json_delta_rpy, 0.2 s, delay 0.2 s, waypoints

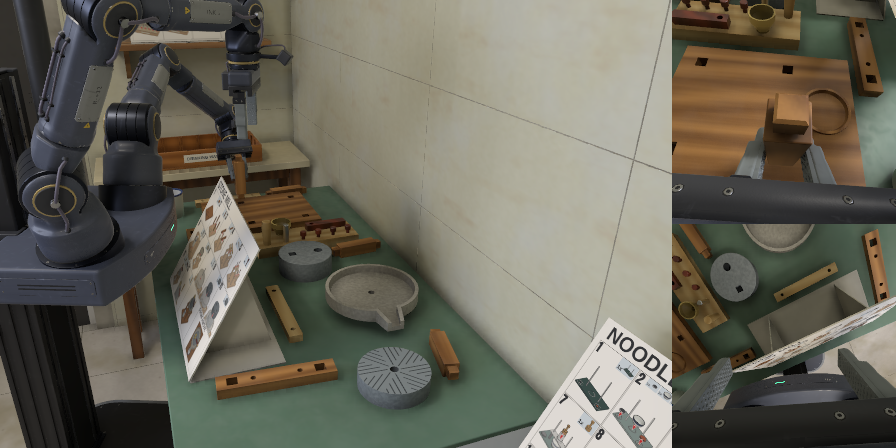R 375 34 423, 0 0 -100, 0 -100 0, 110. L 237 577 119, 26 -65 -71, -93 -37 0, 31. Base. Camera 600 -1147 726, -3 91 -41, 100 3 1

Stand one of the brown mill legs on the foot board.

{"right": {"position": {"x": 0.3, "y": -0.2, "z": -0.1}, "rotation": {"roll": 0.0, "pitch": -0.1, "yaw": 0.0}}, "left": {"position": {"x": -2.0, "y": 0.1, "z": -5.2}, "rotation": {"roll": -0.3, "pitch": 0.1, "yaw": 0.0}, "grip": 0.00}, "base": {"forward": 0.3, "left": 0.6, "turn_left": 0.0}}
